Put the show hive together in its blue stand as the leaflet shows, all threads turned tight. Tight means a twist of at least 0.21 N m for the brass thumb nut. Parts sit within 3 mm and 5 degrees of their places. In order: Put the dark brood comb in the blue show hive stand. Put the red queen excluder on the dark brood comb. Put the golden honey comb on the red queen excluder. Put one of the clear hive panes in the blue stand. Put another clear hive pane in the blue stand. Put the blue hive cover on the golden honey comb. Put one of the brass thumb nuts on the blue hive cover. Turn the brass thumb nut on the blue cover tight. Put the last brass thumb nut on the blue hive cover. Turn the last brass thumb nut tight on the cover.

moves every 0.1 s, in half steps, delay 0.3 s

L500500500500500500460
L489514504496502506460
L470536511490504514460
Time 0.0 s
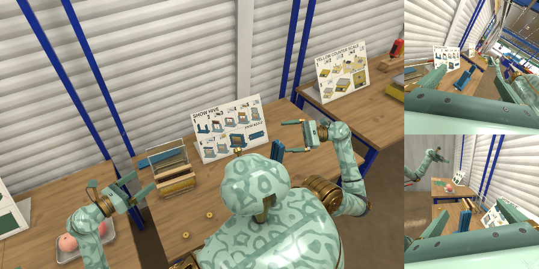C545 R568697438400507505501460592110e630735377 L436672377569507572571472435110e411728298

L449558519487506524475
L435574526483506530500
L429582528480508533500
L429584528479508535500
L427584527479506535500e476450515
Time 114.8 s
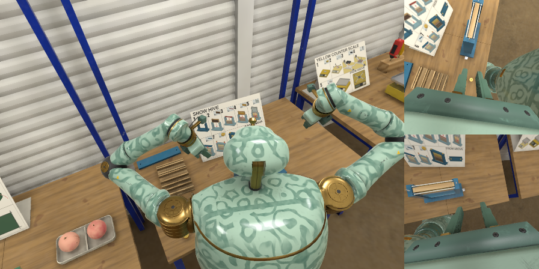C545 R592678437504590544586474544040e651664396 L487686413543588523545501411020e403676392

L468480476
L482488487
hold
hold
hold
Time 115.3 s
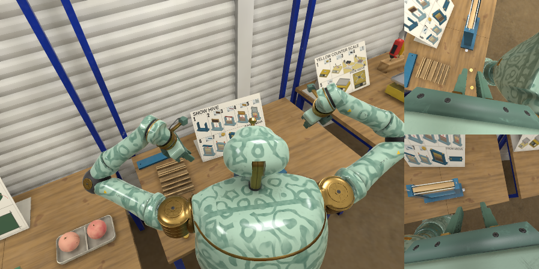C545 R592678437504590544586474544040e651664396 L473678403543588523545501411020e394674377

L499500498
hold
B500500502
B500499507
B501497514
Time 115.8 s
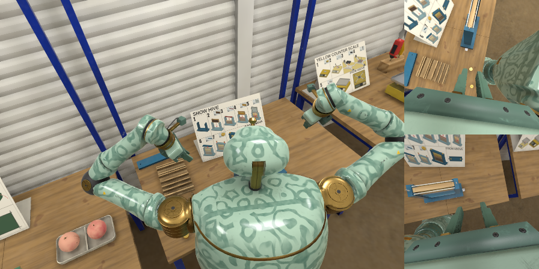C545 R592678437504589544586474544040e651664396 L472678403542588522545501411020e393673376

B501496522
B501495530
B501494538
B502492545
B502491551
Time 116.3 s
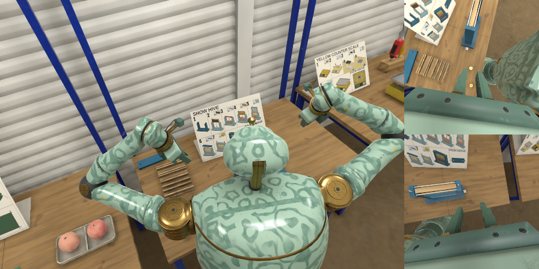C545 R589678440502589545584474548040e649664401 L471678401541588524549501413020e393673371

B502490557
B502489562
B503489567
B503488572
B503487576
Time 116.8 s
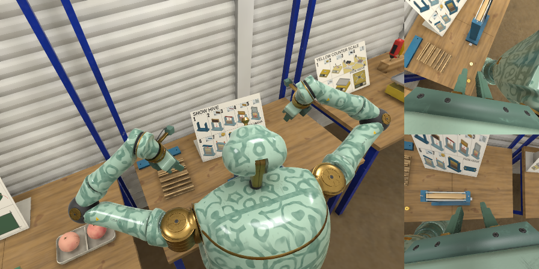C545 R572678451494590544574474562040e639664423 L464678391537588531563501423020e392674348

B504487578
B504486580
B503486582
B503486583
B504486582
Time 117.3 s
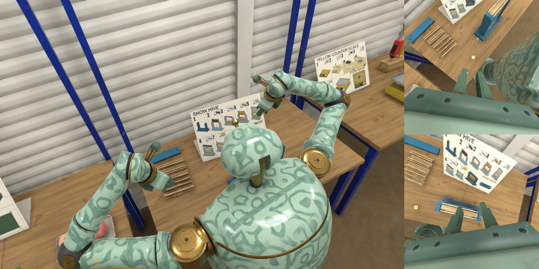C545 R541678463481590540552474581040e610664459 L455678372525588541584501446020e402673306

B504486581
B504487580
B503487578
B503487574
B503488570
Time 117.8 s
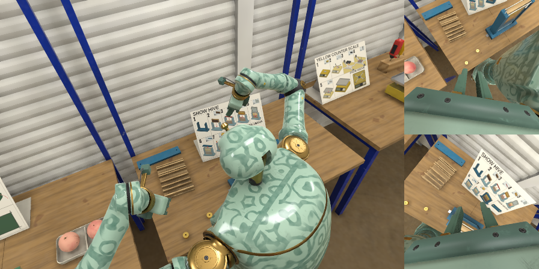C545 R510678464471590533527474593040e581664479 L453678354513588546596501471020e418674278

B503489566
B503490561
B502490555
B502491549
B502493543
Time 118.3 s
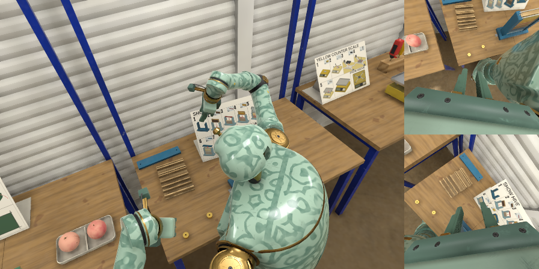C545 R481678457463590524500474597040e545664491 L456678335500588548600501499020e444674253

B501494536
B501495528
B501497521
B500498513
hold
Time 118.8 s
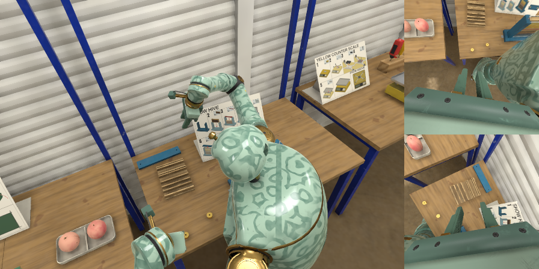C545 R463678449459590517483474595040e520664493 L461678324491588547599501517020e463674241

hold
hold
hold
R483516517498498501540
R466532536496496501540
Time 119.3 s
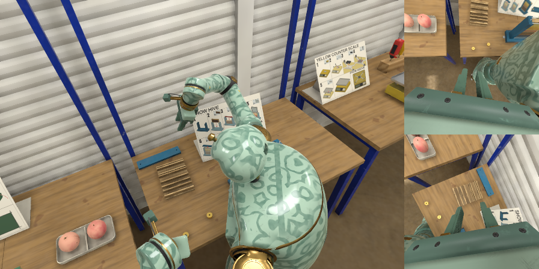C545 R459678446458589515479474594040e514664493 L463678322489588547598501521020e468673239

R451546552494496502531
R441554560494496502500
R438558563492494503500
R439556565492494503500
R437556566493496505500
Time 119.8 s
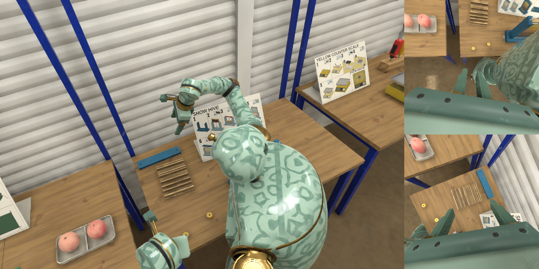C545 R452685453457590512477477595082e518670495 L463678322489588547598501521020e468673239

R437558566493496505500
R439558565493494505500
R441560565493494505500
R445564565493492505500
R454568566491492505500
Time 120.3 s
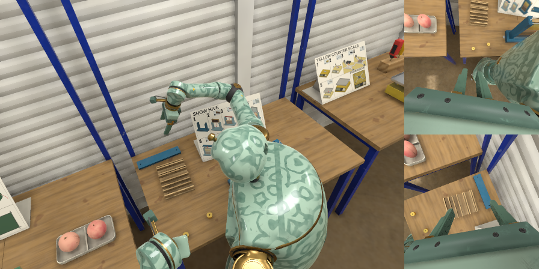C545 R433703472456590502472484595082e521679496 L463678322489588547598501521020e468673239

R467572568489490504500
R477576566487490505500
R484582561488490507500
R489584555488490507500
R494580541491492503500
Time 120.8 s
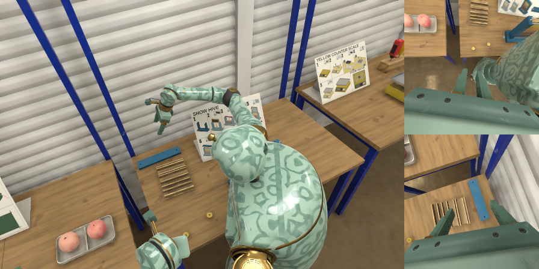C545 R422720488455589491465492593082e519684495 L462678322489588547598501521020e468673239

R496576525494496502500
R498562511
R500546504
R503524501
hold
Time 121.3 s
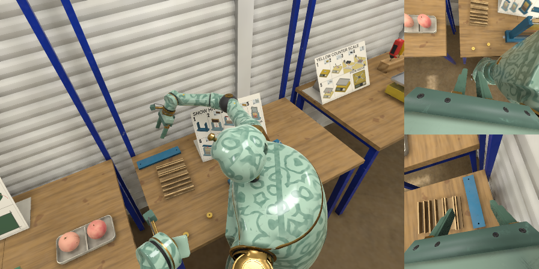C545 R419744500453586478458501591082e515693494 L462678322489588547598501521020e468674239

hold
R500498500
R497504499
R493526492500498500500
R486554486
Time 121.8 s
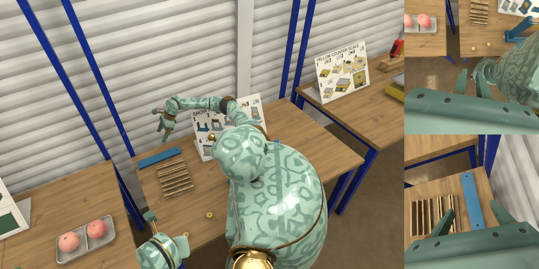C545 R419748500453585478458500591082e515694493 L463678322489588547598501521020e468673239

R478576480500498500500
R472588481
R470590481
R470584483
R474574486
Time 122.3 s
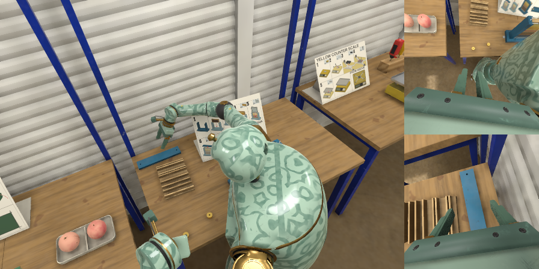C545 R415761497453585477457501590082e511699491 L463678322489588547598501521020e468673239

R479564491
R487550494
R492536496
R496520500
hold
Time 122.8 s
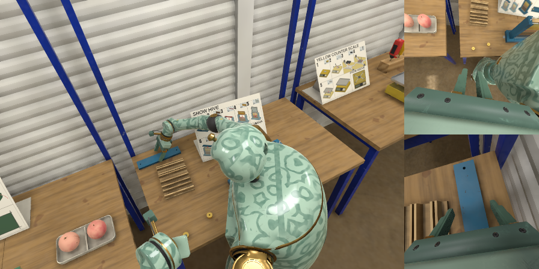C545 R409782493454585477457501590082e499710481 L462678322489588547598501521020e468673239

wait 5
R500498500
hold
R499498498
hold
hold
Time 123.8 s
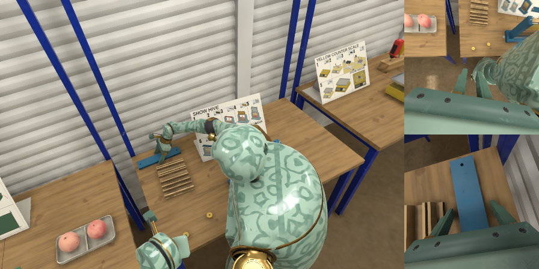C545 R408786493453585478457500590082e495712478 L462678322489588547598501521020e468673239

R500498500500498500460
R500498500500498500460
R500498500500500500460
R503498501500502500460
R503498501500500500490
R500498500500500500490
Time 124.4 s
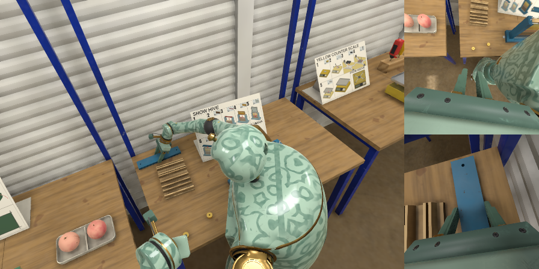C545 R407786493454585477456500590057e495712478 L462678322489588547598501521020e468673239

R499484498500500500490
R502458499
R502432499
R502410499
R502400499
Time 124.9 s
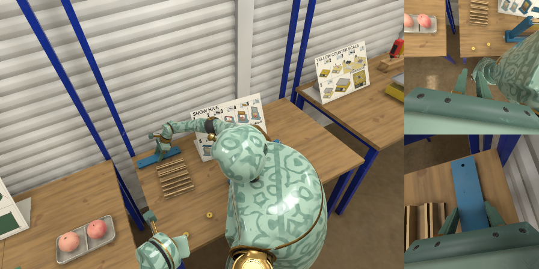C545 R407784493453586477457500590057e496712479 L462678322489588547598501521020e468674239

R502398499
R502398499
R504396499
R503396497
R501396497
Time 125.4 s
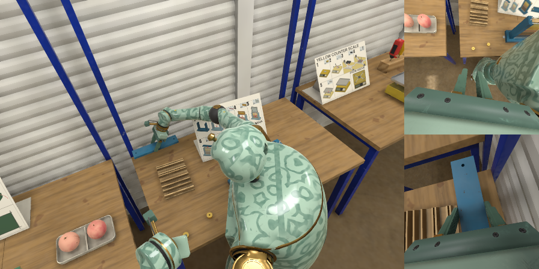C545 R407759493453586478457500590057e502701487 L462678322489588547598501521020e468674239

R500396500
R500398500
R502406499
R502416499
R501430497
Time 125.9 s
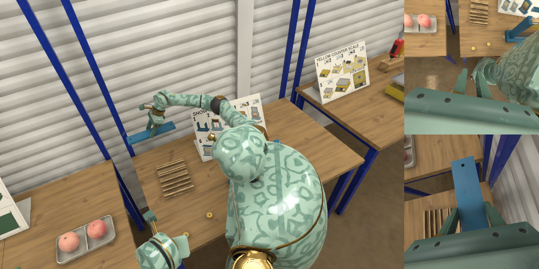C545 R407731493453586478457500590057e505689490 L462678322489588547598501521020e468674239

R499446498
R500466500
R500484500
hold
hold
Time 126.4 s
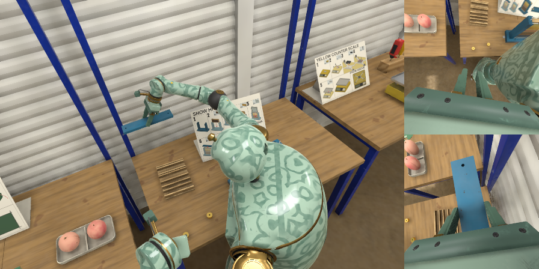C545 R407711493453586478457500590057e503681490 L462678322489588547598501521020e468673239

hold
B497498496
B491494489
R505498502 B485490482
R508498504499500503500 B479487474
B473484466
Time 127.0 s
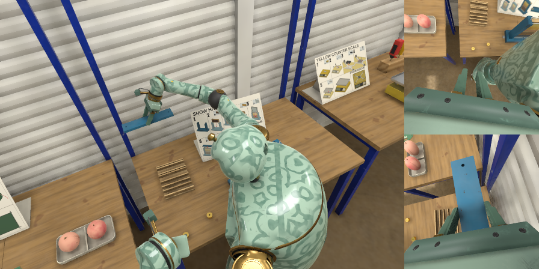C545 R409711494454586478458500591057e504680491 L463678323490588547598501520020e468673239

B467481460
B463478455
R504496500 B459476450
B456475446
B453474444
